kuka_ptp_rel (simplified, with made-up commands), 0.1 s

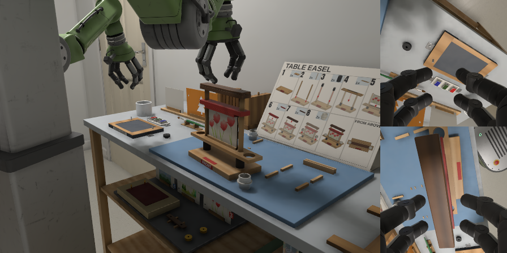R joints -10 -45 88 76 60 -147 -74, 414 -134 268, 12 3 -99, -80 59 -7, 42, tips 19 -29 146, 18 29 146, -18 29 146, -18 -29 146. L joints 9 -21 52 87 43 -122 -48, 505 265 211, 33 5 -94, -15 99 -1, 28, tips 19 22 147, 18 -22 146, -18 -22 146, -18 22 147. Torso joints 793. Base. Camera -356 -483 381, 83 48 -29, 50 -87 -2

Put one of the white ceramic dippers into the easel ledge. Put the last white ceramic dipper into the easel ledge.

R: PTP_REL {A1 -0.71, A2 -3.25, A3 -2.34, A4 5.92, A5 -3.06, A6 4.27, A7 3.96}
R: GRIP(43.1)
R: SET_middle({middle_x 0.0, middle_y 1.1, middle_z 0.1})
L: PTP_REL {A1 0.13, A2 0.02, A3 0.02, A4 -0.29, A5 -0.48, A6 0.60, A7 0.08}
L: GRIP(27.8)
SET_torso({t1 0.8})
